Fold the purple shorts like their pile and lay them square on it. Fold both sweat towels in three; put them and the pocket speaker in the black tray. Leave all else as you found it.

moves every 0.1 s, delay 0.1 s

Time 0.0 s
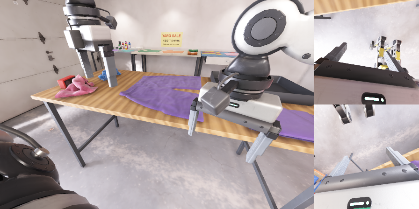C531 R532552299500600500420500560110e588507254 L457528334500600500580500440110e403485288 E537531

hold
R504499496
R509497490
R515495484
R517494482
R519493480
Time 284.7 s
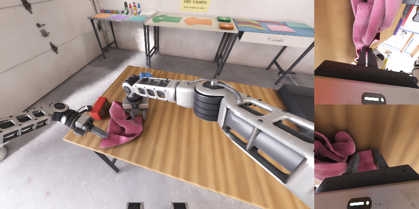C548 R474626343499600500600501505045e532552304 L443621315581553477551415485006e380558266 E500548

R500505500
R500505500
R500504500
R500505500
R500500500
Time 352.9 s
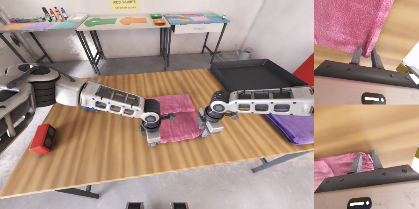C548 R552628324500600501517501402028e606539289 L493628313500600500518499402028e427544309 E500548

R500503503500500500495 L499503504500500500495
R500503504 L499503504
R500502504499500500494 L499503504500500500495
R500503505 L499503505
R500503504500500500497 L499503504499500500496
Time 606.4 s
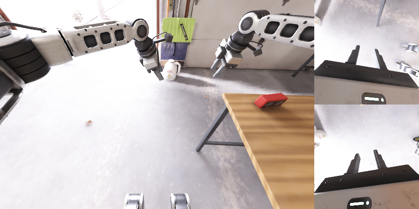C548 R565578374487596523499523403040e599520293 L502578370538590522505522402040e428527308 E500548

B516500500
B509500500
hold
hold
hold
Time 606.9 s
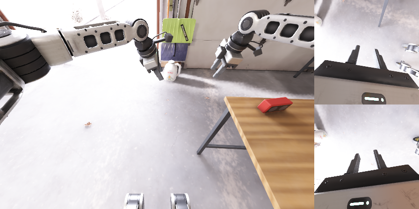C548 R565578375487596523499524403040e599520295 L502578370538590522505522402040e428527310 E500548

hold
hold
E492498
E469494
E436489
E403484
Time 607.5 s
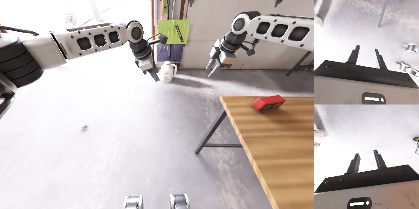C547 R556578378485596523505524403040e595520301 L494578369536590524511522403040e423527305 E496547

E379480
E370479
E378480
E403484
E438489
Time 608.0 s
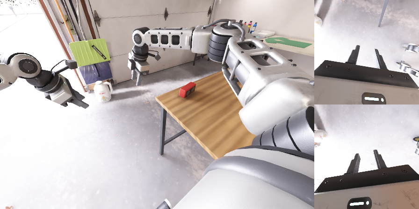C542 R461580384475596510560524424040e538522344 L416579341516590541565522427040e396529247 E461542

hold
hold
hold
hold
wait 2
R506500503501500499500
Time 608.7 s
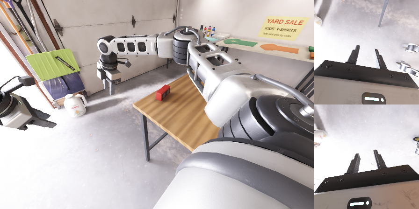C540 R438580376473596506571524434040e520522349 L400580326509590543576522438040e395530230 E452540

R513500506502500498503
R519500509502500497500
R520500510503499496503
R522500511503499496500
R523500511503499496503
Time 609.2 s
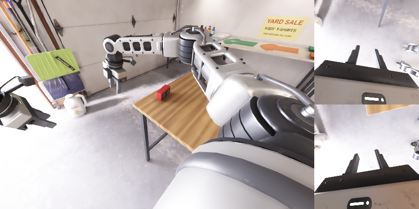C540 R446580380478597509573523436046e525522349 L400580326509590543576522438040e395530230 E452540

R526500513504500496500
R527500514504500495503
R528500515504499495500e515497500
R529500515504499494503e515495499
R531500516505499494500
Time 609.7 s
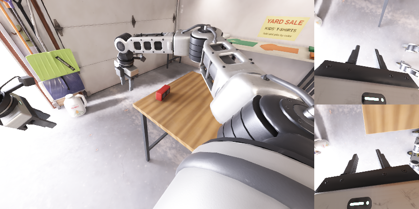C540 R460580387486598516576521438055e533521350 L400580326509590543576522438040e395530230 E452540

R532500516505500494504
R532500517505500494500
R532500518504499494503
R533501518503499494500
R533501518503499493500
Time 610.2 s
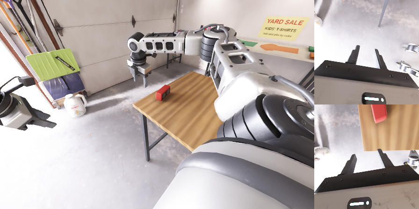C540 R477580396496597524579518441062e542521349 L400580326509590543576522438040e395530231 E452540

R533503518502498493500
R533505518501498493505e508500499
R533508518500499493500e506500499
R529508517500499493500
R526509515500499493500
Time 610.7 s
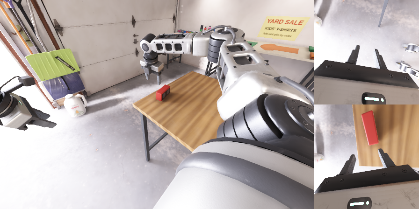C540 R495583406508596526582509443067e547522348 L400580326509590543576522438040e395530230 E452540

R523510514501499494503
R519512512500499495500
R514514510500499497500
R510516509500500498500
R508518509
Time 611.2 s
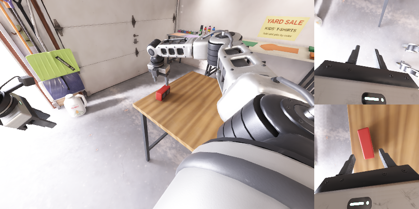C540 R505589412516595526583502445070e548524348 L400580326509590543576522438040e395530230 E452540

R505518508499500499500
R504516506
R502509503
R501503501
hold
